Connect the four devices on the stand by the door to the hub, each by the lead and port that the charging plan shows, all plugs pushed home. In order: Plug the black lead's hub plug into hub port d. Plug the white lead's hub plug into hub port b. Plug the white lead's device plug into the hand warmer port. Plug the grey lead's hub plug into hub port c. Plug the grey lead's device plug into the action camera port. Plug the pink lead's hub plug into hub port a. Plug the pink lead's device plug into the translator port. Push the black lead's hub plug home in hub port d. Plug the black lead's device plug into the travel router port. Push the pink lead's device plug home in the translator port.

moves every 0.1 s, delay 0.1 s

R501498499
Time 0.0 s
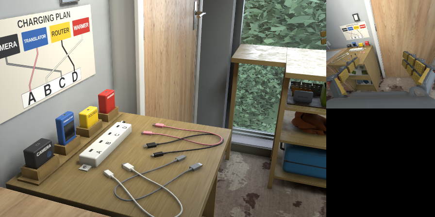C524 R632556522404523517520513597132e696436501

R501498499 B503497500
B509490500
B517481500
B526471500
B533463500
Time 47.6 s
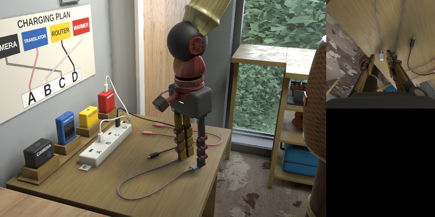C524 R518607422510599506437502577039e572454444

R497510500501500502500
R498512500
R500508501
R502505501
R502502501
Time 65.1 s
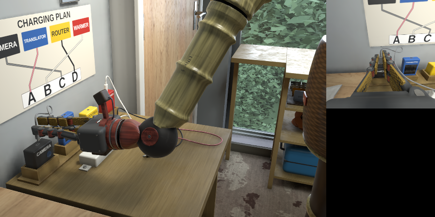C524 R432588418406511533533500594012e556498427

hold
hold
hold
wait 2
R500498500501500501500
R499498500502500502500
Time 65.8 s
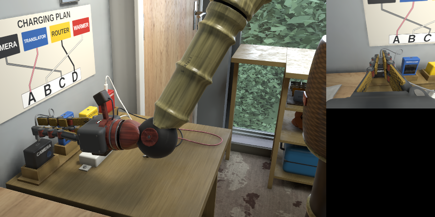C524 R432589418406511533534500594012e556498427

R500500500502499502500
R501501500
R502503501
R501503501500500499500
R501503501
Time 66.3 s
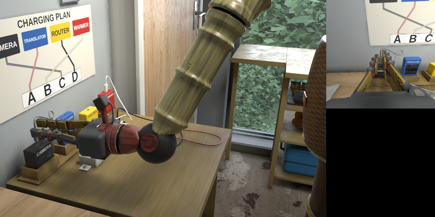C524 R431590418406509533533498594012e556502427

R502503501499500499500
R503505501
R502506501500500498500
R502508501
R503510501
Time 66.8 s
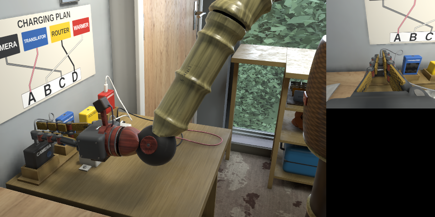C524 R431591418406509533533499594012e556504427

R503512501
R502514501
R501498501500500499500
R502494501499500498500
hold
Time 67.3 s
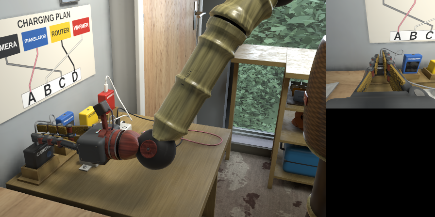C524 R432593418406509534533498594012e556506426

hold
hold
hold
hold
hold
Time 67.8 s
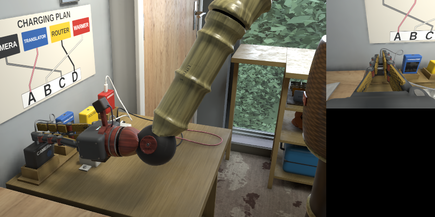C524 R432592418406511533533498594012e556503427

R502498501500500500511
hold
R502497501
hold
hold
hold
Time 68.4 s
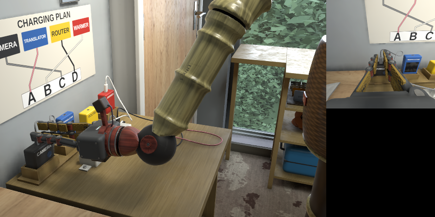C524 R432592418406511533533498594017e556502427

R504498500499499499500
R513495496497497496500
R523491493494495492500
R530488491488494486500
R534488492482495481500
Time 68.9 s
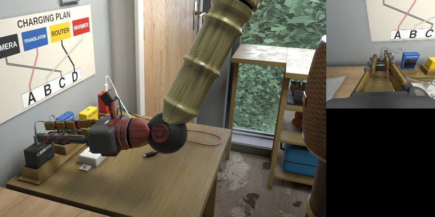C524 R437591416406518529529501596023e558493426

R537488494477500479500
R538490498475505479503
R538492506474511481500
R537495515475516484500
R532498524477520486500
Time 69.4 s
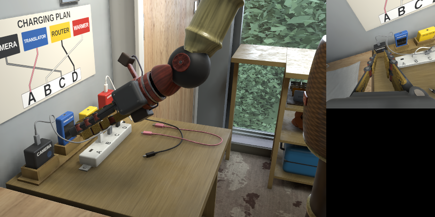C524 R458586415421559516541532585025e566460432

R527500531478522487500
R522502535479524489500
R519503537481526491500
R517504537482528492500
R516504537483528493503
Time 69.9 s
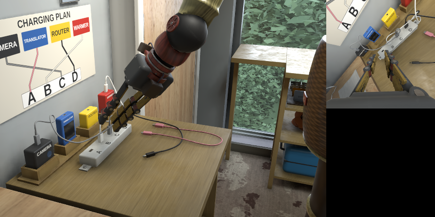C524 R470587431442579518577547543026e568447442

R515505537484529494500
R514505538485529495500
R513505537486530496500
R513505536486530496504
R513506535487530497500
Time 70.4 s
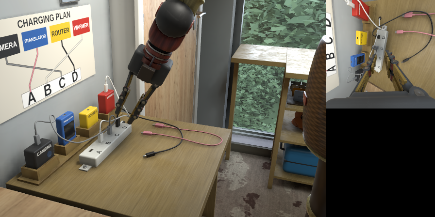C524 R477590450460589520588544483029e565442452

R512506536487530498500
R512505535488530498500
R512505535489530498500
R513507534489531498500
R512506534489531498500
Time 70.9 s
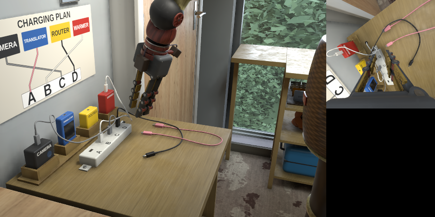C524 R483594467473595518568532434030e561441464

R512506534489531498500
R513507533490531498500
R513508532490531498500
R513509531490531499500
R513511530491530499500
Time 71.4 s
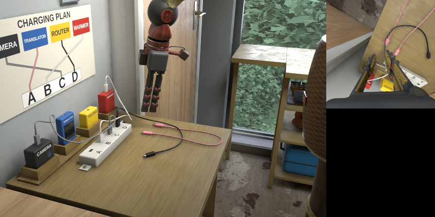C524 R489598485485598511519514403030e558442477

R513512527492528498500
R510513519494522499500
R506513511496515499500
R503511503498507500500
R501509498499502500500
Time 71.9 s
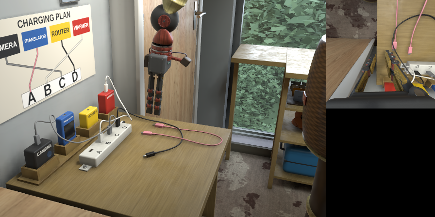C524 R494606497491600503474501403030e556447488

R500506493
R498501491
R497498488
R498498487
R497498486
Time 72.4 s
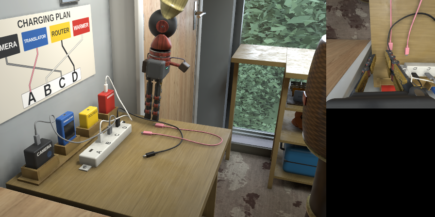C524 R493609492491600503472500404030e554450486

R497498486
R498499488
R499499491
R499498494
hold
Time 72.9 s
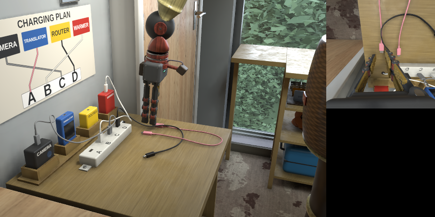C524 R491609486491600503473500404030e554451481

R501498500
hold
hold
R497499502500502501500
R493500503500503501500
R492502503500502501500
